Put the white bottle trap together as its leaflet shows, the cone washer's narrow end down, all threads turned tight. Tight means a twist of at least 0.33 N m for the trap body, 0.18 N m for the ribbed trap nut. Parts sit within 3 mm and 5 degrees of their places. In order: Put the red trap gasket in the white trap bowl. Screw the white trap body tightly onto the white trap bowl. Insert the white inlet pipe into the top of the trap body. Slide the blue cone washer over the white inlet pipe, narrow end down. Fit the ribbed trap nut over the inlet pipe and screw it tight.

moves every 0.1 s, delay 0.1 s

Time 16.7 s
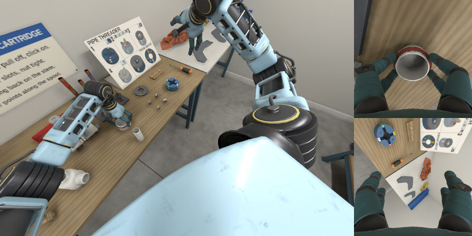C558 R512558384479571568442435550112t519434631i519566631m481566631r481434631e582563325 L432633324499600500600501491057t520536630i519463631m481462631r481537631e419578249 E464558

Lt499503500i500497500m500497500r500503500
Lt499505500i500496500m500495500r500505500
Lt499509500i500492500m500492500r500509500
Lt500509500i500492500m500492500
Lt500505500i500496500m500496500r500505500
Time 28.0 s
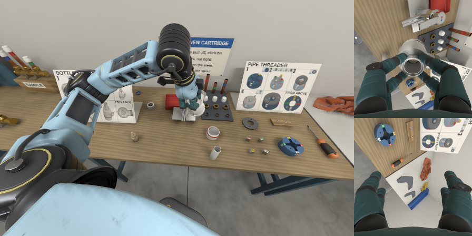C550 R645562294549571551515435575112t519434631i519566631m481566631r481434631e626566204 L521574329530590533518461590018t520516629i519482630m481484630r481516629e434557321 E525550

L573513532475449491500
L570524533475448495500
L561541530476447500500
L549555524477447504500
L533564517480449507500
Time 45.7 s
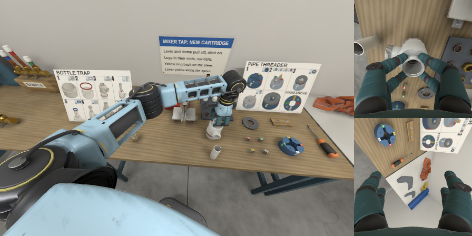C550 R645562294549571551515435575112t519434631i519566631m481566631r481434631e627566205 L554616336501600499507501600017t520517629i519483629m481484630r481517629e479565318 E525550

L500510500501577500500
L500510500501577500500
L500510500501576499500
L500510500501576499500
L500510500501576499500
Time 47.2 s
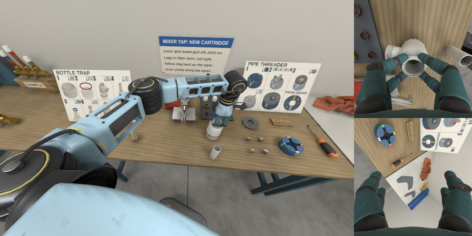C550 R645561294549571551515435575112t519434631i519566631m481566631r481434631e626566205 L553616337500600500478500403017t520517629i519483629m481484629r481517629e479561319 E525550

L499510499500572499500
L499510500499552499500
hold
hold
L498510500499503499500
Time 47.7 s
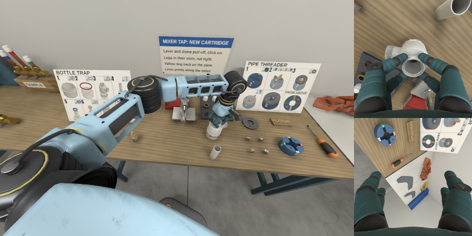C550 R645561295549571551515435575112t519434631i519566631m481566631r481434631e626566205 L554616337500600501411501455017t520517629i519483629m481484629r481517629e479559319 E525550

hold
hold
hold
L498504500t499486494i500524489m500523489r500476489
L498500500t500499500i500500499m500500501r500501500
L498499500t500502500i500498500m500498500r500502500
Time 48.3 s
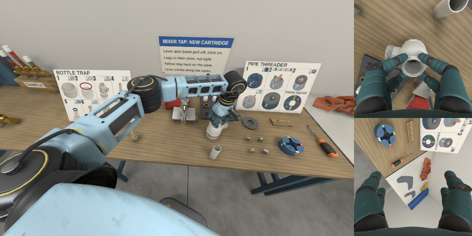C550 R645561295549571551515435575112t519434631i519566631m481566631r481434631e626566205 L553616337501600501410501457017t520517629i519483629m481484629r481517629e479559319 E525550

L498499500499496499500t500504500i500496500m500496500r500504500
L498499499499477500500r500503500
L499499498499455500500
L499499498499438500500m500499500
L499499499499431500500
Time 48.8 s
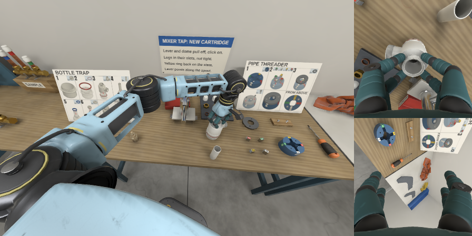C550 R644561294549571551515435575112t519434631i519566631m481566631r481434631e626566204 L553615336501600500416500446027t520521629i519479630m481480630r481522630e478559318 E525550

L498500500499429500500
L498500500499429500500t500499500
L498500499500429500500t500501500i500499500m500498500r500501500
L498500499500429500500i500498500m500497500
L498500499500429500500
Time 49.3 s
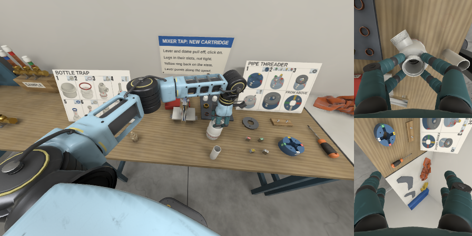C550 R644561294549571551515435575112t519434631i519566631m481566631r481434631e626566204 L553615336501600499509499400027t520522629i519478630m481479630r481522630e478560318 E525550

L499500500499429500500t499502501i500498501m500498501r500502501
L499499500499429500500t499503502i500498501m500498501r500502501
L499499499499429500500i500498501m500498501r500503501e503507498
L498499499499429500500t499502501i500498501m500498501
L498500499499429501500
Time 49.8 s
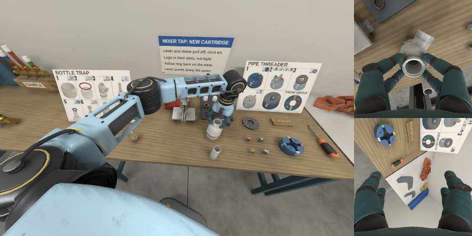C550 R644561294549571551515435575112t519434631i519566631m481566631r481434631e626566204 L553615336501600499590499456034t519525631i519475631m481475631r481525630e478561318 E525550

L498500499499429501500t500501500
L499500499499429501500m500499500
L499500499500429500500
L499500499500429500500
L498500499500429500500
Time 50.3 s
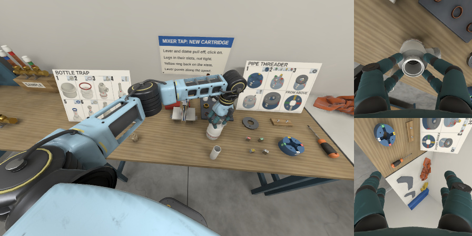C550 R644561294549571551515435575112t519434631i519566631m481566631r481434631e626566204 L553615336501600499584500555036t519526631i519474631m481474631r481526631e478563318 E525550

L498499500499429500500
L498499500499429500500
L499499500499429500500
L499500499499429500500
L499500499499433500500t500494500i500506500m500506500r500495500
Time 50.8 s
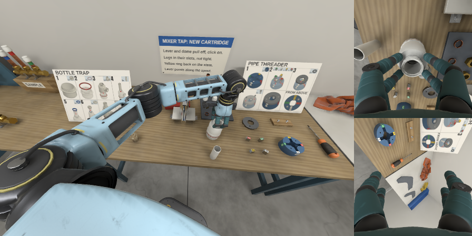C550 R644561294549571551515435575112t519434631i519566631m481566631r481434631e626566204 L553615336501600500507500600036t519526631i519474631m481473631r481526631e478565317 E525550

L499500499499452500500t500496500i500505499m500505499r500496500
Lt500486496i500521493m500521493r500479494
L498499499500491500500t500495500i500505500m500505500r500496500
Lt500499501i500498501m500498501r500502501
Lt500490497i500517494m500516494r500483494
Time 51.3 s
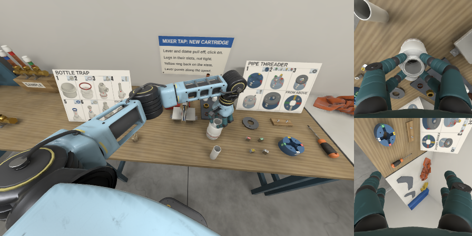C550 R644561294549571551515435575112t519434631i519566631m481566631r481434631e626566204 L553616336501600500438501579022t519519630i519481630m481481630r481519630e478566317 E525550

Lt500477489i500536480m500535481r500465481
Lt500470482i500545467m500545468r500455468
L499501500500501500500i500543469m500542470r500457469
L499505500500506500500t499473484
L498509499500515500500t498474486i500541470r500458470
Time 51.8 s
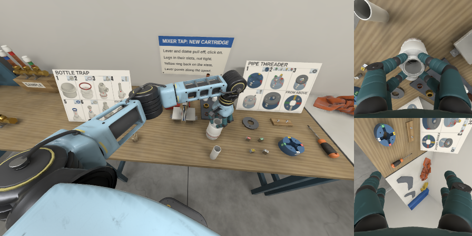C550 R644561294549571551515435575112t519434631i519566631m481566631r481434631e626566204 L553616336501600500438501578017t520516629i519483630m481484630r481518630e478566317 E525550

L498510499500535500500t498475486
L499510500500554500500
L499510500500569501500
L499510500501575500500
L499510500501577500500
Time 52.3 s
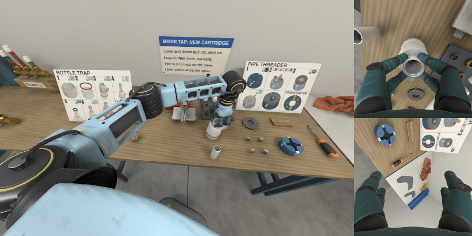C550 R645561294549571551515435575112t519434631i519566631m481566631r481434631e627566205 L554616337502600500475501597016t520516629i519483629m481484630r481517630e479565318 E525550

R499500502500500501500t500506500i500494500m500494500r500506500 L499510500501577500500
R494503503503497504500t500512500i500488500m500488500r500512500 L499510500501576500500
R487507505507494510500t500512500 L499510500501576500500
R476514508512490518500t500511500i500489500m500489500r500511500 L499510500501577500500
R467519511516487525500t500510500i500490500m500490500r500510500 L499510500502577499500
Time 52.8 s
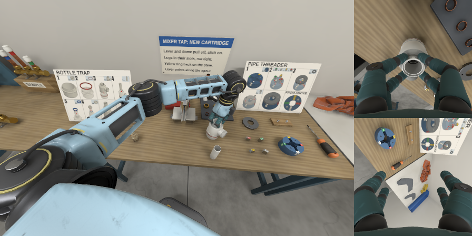C550 R644562295547571553516434574100t519442631i519558632m481559632r481441632e626567203 L554616336501600499575500567016t520516629i519483629m481484629r481518630e479563318 E525550

R456525515519484533500t500508500i500487501m500487501r500513501 L499510500501577499500
R449529518520483538500t500503500i500497500m500497500r500503500 L499510500501577499500
R443533520519482543500t500503500i500495500m500495500r500505500 L499510500501577499500
R439536522517482545500t500517498i500476497m500476497r500524497 L499510500501577499500
R436539523514483545500t500500499i500501499m500501499r500499499 L499510500501576498500
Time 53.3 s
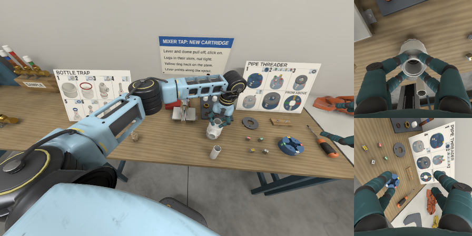C550 R624573302499564577534428561076t519454631i519546632m481546632r481454632e622577195 L553616337500600499588500453016t520516629i519483629m481484629r481518630e479561319 E525550

R435540524510484543500t500496500i500504499m500504499r500496499 L499510500501577498500
R435542525506485541500i500512500m500512500r500488500 L499510500501577498500
R435544525502486538500 L499510500501573499500
R437548524499488535500 L498505500500552499500
R440552522496490532500 L498499500500529499500
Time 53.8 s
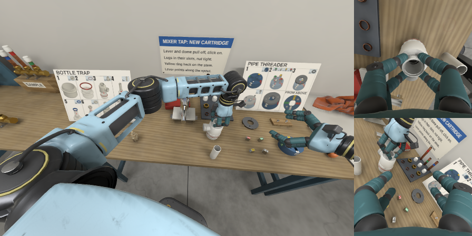C550 R600587310452539579558447561074t519454631i519544631m481544631r481456631e609600201 L554616337500600500510500400016t520516629i519483629m481484629r481518630e479560319 E525550

R446559519493492529500 L498488501
R452563516491494526500 L499475500e498494501
R463564511490496522500 L499464499e499488501
R473561506490498518500 L498461498
R485551503490499513500 L498468498
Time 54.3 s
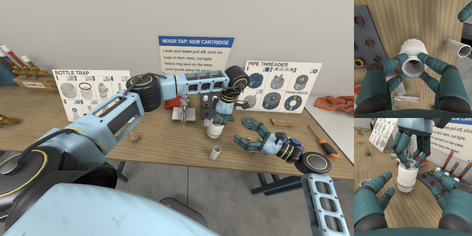C550 R575613318429517568566483573075t519454631i519546631m481546631r481454631e593612206 L553610335500600500474500403016t520516628i519483629m481484629r481517630e478558318 E525550

R493539501492500509500 L499476499
R498524500
R499512500497501501500 L499494500
R499503499
hold
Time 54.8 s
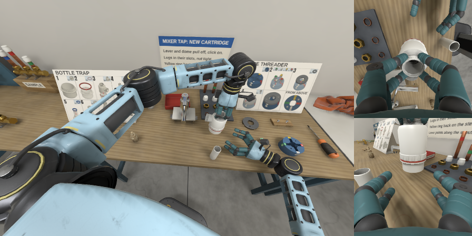C550 R571629319427513567567500574075t519454631i519546631m481546631r481454631e588615210 L553601336501600500474500403016t520516628i519483629m481484629r481517630e478553318 E525550

hold
R499499499500500500500
R496500503
R489501509
R480502517
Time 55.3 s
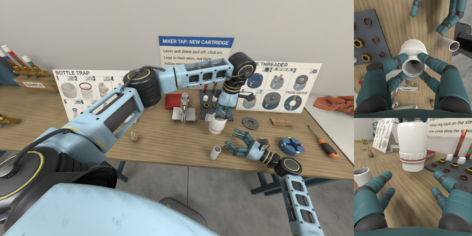C550 R571629319427514567567500574075t519454631i519546631m481546631r481454631e588615210 L553601336501600500474500403016t520516628i519483629m481484629r481517630e478553318 E525550

R470504525
R466505528
R467504527
R474503522
R481502515
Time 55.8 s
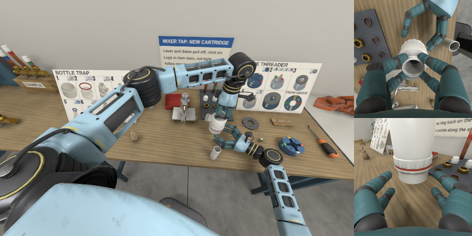C550 R559631330427514567567500574075t519454631i519546631m481546631r481454631e583615218 L553601336501600500474500403016t520516628i519483629m481484629r481517630e478553318 E525550

R488501509
hold
hold
hold
Rt500505500i500495500m500495500r500505500
Rt500511500i500489500m500489500r500511500
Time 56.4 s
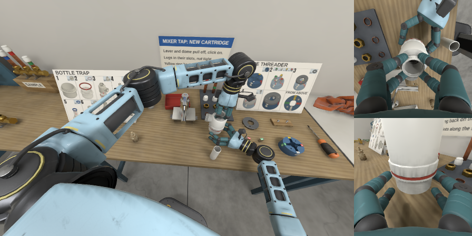C550 R555631333427514567567500574075t519454631i519546631m481546631r481454631e581615222 L553601336501600500474500403016t520516628i519483629m481484629r481517630e478553318 E525550

Rt500511500i500489500m500488500r500511500
Rt500511500i500489500m500489500r500511500
Rt500499500i500502500m500488500r500512500
Rt500507499i500489499m500491499r500509499
Rt500521495i500467492m500473491r500527491
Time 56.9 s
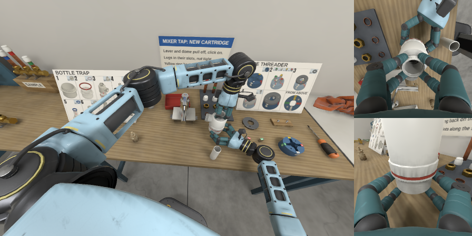C550 R555631333427514567567500574061t519462632i519540632m481532631r481468631e581615222 L553601336501600499474500403016t520516628i519483629m481484629r481517630e478553318 E525550

Rt500534489i500449480m500459480r500541480
Rt500536488i500446476m500461478r500540478
Rt500540485i500443472m500472482r500528482
Rm500480487r500520487
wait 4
R500499499
hold
hold
L499499499500505500500
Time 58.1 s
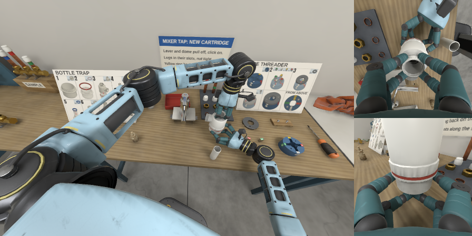C550 R555631333427514567567500574057t519465630i519539631m481505623r481495623e581615221 L553601336501600500474500403016t520516628i519483629m481484629r481517630e478553318 E525550

L499499499500510500500
L499499499500514500500
L498499499500516500500
L498499498500516500500
L498499498500516500500
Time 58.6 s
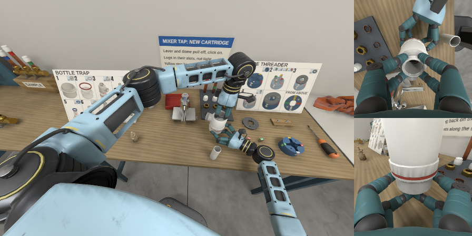C550 R555631333427514567568500574057t519465631i519539631m481505623r481495623e581615221 L553601336501600499462500407016t520516628i519483629m481484629r481517630e478553318 E525550

R500500500 L499499498500516501500
L499499499500517501500
L499499499500517501500
R500499499 L498499499500516500500
L498499498500513500500
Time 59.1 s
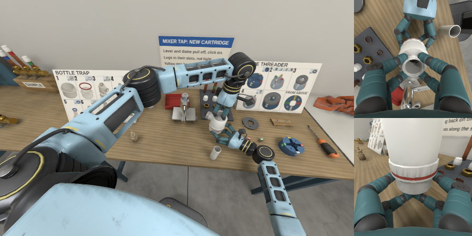C550 R555632334427514567568500573057t519465631i519539631m481505623r481495623e581615221 L553601336501600500441500420016t521516628i519483629m481485629r481517630e478553318 E525550

L498499498500510500500t497474485i500541471m500538472
L498499498500508501500
L498499498500507501500
L499499498500507501500
L498499498500507501500
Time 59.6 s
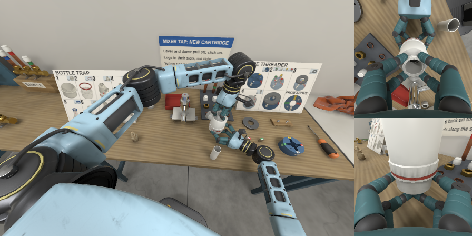C550 R555632334428514568568499573057t518465631i519538631m481505623r481495623e581616221 L553601336501600500432501427016t521515628i519483629m481486629r481517630e478553318 E525550

R499499499500500500500 L499499499500500500500
hold
hold
hold
hold
Rt500538487i500445475m500480488r500520488
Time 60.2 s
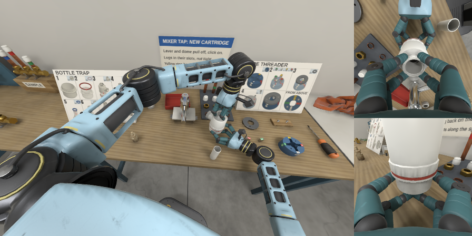C550 R555631334428514568569499572057t518465631i519539631m481505623r481495623e581616221 L553601336502600500432501427015t521515628i519483629m481486629r481517629e478553318 E525550

Rt500519496i500470494m500490495r500510495 L499499499500501501500
R500499498t500499500i500501500m500501500r500499500 L499499499500501502500
R505498493t500498500i500502500m500502500r500498500
R513497486t500496500i500504500m500504500r500496500
R524494477t500490500i500511500m500521504r500479504
R531493469t500486500i500513500m500532506r500468506 L499499498
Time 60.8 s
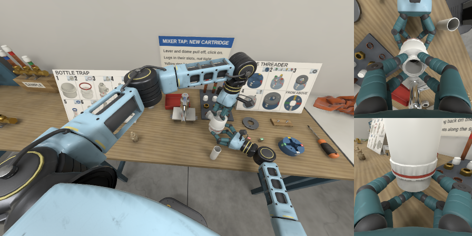C550 R557631332428514568569500573063t519462631i519541631m481508624r481492624e581616219 L553601336500600500431500427015t521515628i519483629m481486629r481517629e479553318 E525550

R535492465t500492500i500507500m500532506r500468506 L499501498
R534492466t500499500i500499499m500523503r500477503 L499506498
R527494472t500503500i500495500m500513501r500487501 L499515499
R519496480 L498523499
R510497489m500504500r500496500 L498529500
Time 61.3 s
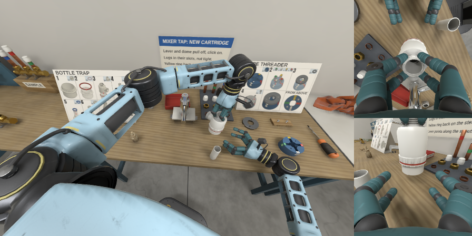C550 R569629320428514568569500573081t519452631i519549631m481541631r481459631e587615209 L553602336500600500431500428015t521515628i519483629m481486629r481517629e479554318 E525550

L498529500
L498525499
L499517499
L499511499
L499506499
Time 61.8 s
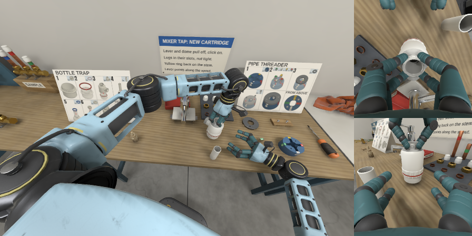C550 R573628317428514568568500573077t519454631i519546631m481546631r481454631e588614207 L553614336500600500431499428015t521515628i519483629m481486629r481517629e479559318 E525550

hold
hold
hold
Lt498480490i501533480m501531481r501466480
L499500499t499493497i500512495m500511495r500487495
Lt500501500i500499500m500499500r500501500
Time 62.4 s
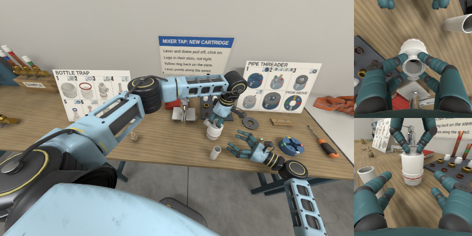C550 R573628317428514568568500573077t519454631i519546631m481546631r481454631e588615207 L553616336500600500431500428016t522515628i519483629m481486629r481517630e479560318 E525550

Lt500503500i500497500m500497500r500503500
Lt499505500i500496500m500496500r500505500
Lt498511502i500491501m500489501r500510501
Lt498512502i500489501m500487501r500511501
Lt497510502i500492501r500508501
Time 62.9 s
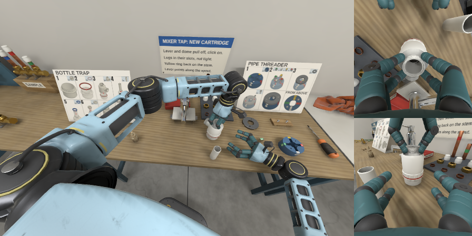C550 R573628317428514568568500573077t519454631i519546631m481546631r481454631e588615207 L553616336500600500431500428027t521521629i519478630m481480630r481523630e479560318 E525550

Lt498503501i500496501m500495501r500503501
hold
R498498499t500507500i500495500m500493500r500507500 L498498500
R496492496499500500500t500513500i500489500m500487500r500513500 L498490500i500501500m500501500
R493484492498501499500t500512500i500489500m500488500 L498478499502498499500
R485476482494502496500t500505500i500490500m500495500r500505500 L496463499508488497500
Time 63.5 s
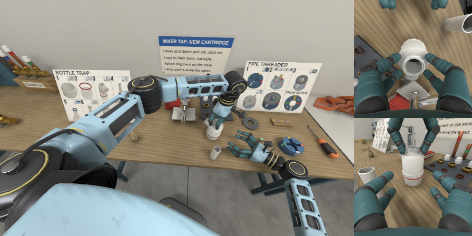C550 R573627316428514568568500573067t519459631i519543631m481541631r481459631e588614206 L553616336500600500431500428043t519529631i519470631m481470631r481529631e479559318 E525550

R476472471489503492500t500503500i500495500m500497500r500503500 L493451500516477493500
R466471461482505485500t500503500i500496500m500496500r500504500 L483441504522464488500
R461472456476507479500t500510499i500487498m500485498r500515498 L471437509525457483500
R462477460474508476500t500504500i500493499m500494500r500506500 L457441517523453478500
R468483467475508477500t500498500i500501500m500502500r500498500 L446450523520452474500
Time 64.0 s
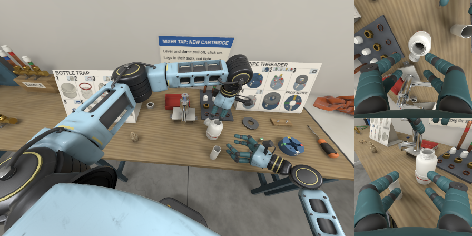C550 R564618305436538567573502569047t519469631i519532631m481531631r481469631e596609193 L549596338507597523460524411042t519529631i519471631m481471631r481529631e469550322 E525550

R478491477480507481500 L437462529517453471500
R486497484485506485500 L432473531514455469500
R492500490491504491500i500503500 L429482532510457468500
L428488533506458467500
L427493533503459467500
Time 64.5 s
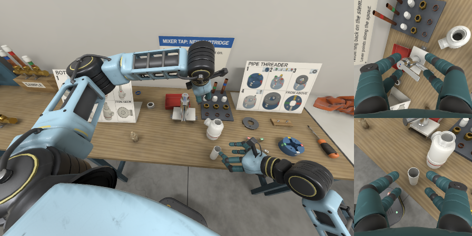C550 R555614295456569558580500560049t519467631i519532631m481532631r481468631e604603196 L525579350518581555536546419042t519529631i519471631m481471631r481529631e440547322 E525550

L427495534500461467500
L432496531498464468500
L439497528497469471500
L452497522496475477500
L464497516496482484500
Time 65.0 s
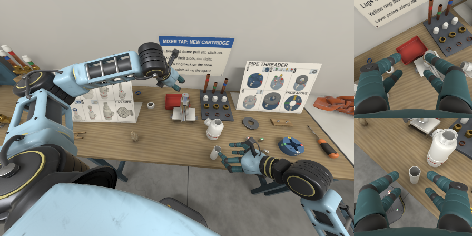C550 R555614294457570557580500560050t519467631i519533631m481533631r481467631e604604197 L499577363521572566585519451042t519529631i519471631m481471631r481529631e411552310 E525550

L479498509497489491500
hold
L498500500500498499500
L500499499
hold
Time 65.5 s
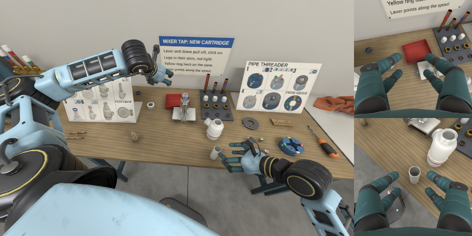C550 R555614294457571557580500560050t519467631i519533631m481533631r481467631e604604197 L487576368521571567595500470042t519529631i519471631m481471631r481529631e405553305 E525550

hold
hold
hold
L501499499
hold
L501499498
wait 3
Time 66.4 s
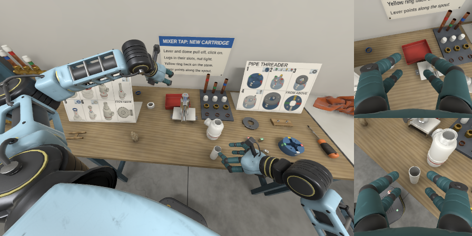C550 R555614294457571557580500560050t519467631i519533631m481533631r481467631e604604197 L487576368521571567596500470042t519529631i519471631m481471631r481529631e405553305 E525550

R500506501
R499512503
R498519506
R497522507
R496522507
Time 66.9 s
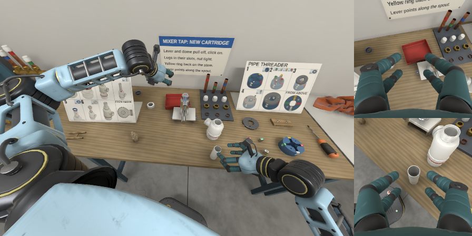C550 R555619296457570557580500560050t519467631i519533631m481533631r481467631e603604197 L487576368521571567596500470042t519529631i519471631m481471631r481529631e405553305 E525550

R496520507
R495519506
R495517506
R495514505
R496510504
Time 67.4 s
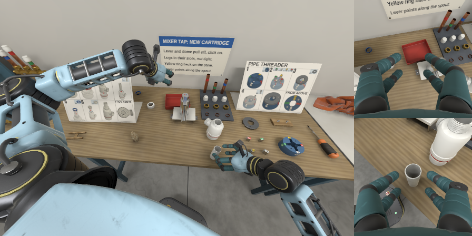C550 R553626299457571557580500560050t519467631i519533631m481533631r481467631e600607197 L487576368521571567595500470042t519529631i519471631m481471631r481529631e405553305 E525550

R498506502
hold
hold
R500500499
Rt500512500i500488500m500488500r500512500
hold
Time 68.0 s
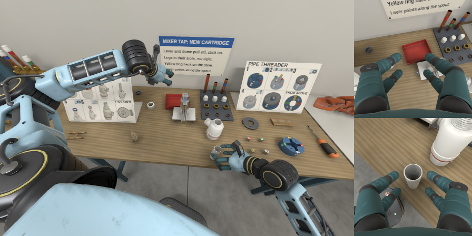C550 R552629300457570557580500560050t519467631i519533631m481533631r481467631e599608198 L487576368521571567595500470042t519529631i519471631m481471631r481529631e405553305 E525550

Rt500512500i500488500m500488500r500512500
Rt500503499i500495499m500495499r500505499
Rt500513496i500479493m500480493r500520493
Rt500525489i500462480m500465481r500535481
Rt500532483i500454469m500459471r500541471
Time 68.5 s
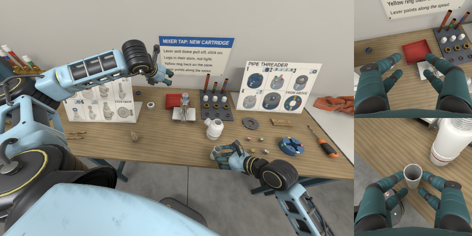C550 R552629300457571557580500560026t519479630i519521631m481513628r481487628e599608198 L487576368521571567595500470042t519529631i519471631m481471631r481529631e405553305 E525550

Rm500472479r500528479
Rt500533482i500453467m500472479r500528479
hold
Rt500532483
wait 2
R500491499
R500481499
R501468503
